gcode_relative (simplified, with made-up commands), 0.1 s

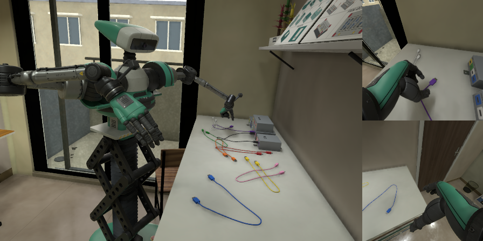R 416 -336 321, 15 44 -88, 94 -34 -1, 96, tips 15 -12 123, 21 106 124, 4 106 125, -13 107 122, -28 104 102. L 253 801 85, 24 44 -87, 88 -47 1, 18, tips 15 -23 125, 15 -70 125, 6 -43 74, -10 -40 66, -21 -39 60. Base. Camera 851 -860 568, -50 81 -29, 84 54 5

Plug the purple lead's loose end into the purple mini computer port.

T2 G91 G1 X-3.7 Y5.7 Z-7.8 A0.1 B0.2 C2.8 S18.2
